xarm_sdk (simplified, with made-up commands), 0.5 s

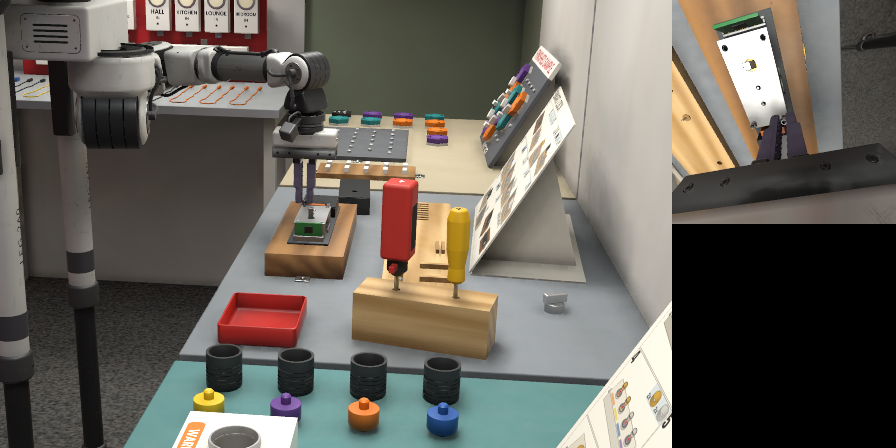R 524 189 953, 0 1 -100, -100 0 0, 8. Base. Camera 719 -1506 1405, -8 96 -28, 100 9 2
arm.set_servo_cartesian([524.5, 189.3, 952.5, 179.9, 0.3, -90.2])
arm.set_gripper_position(64)
base.move(0.0, 0.0, 0.0)

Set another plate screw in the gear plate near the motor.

arm.set_servo_cartesian([524.5, 189.1, 947.9, 179.9, 0.3, -90.2])
arm.set_gripper_position(141)
base.move(-0.1, 0.0, 0.0)
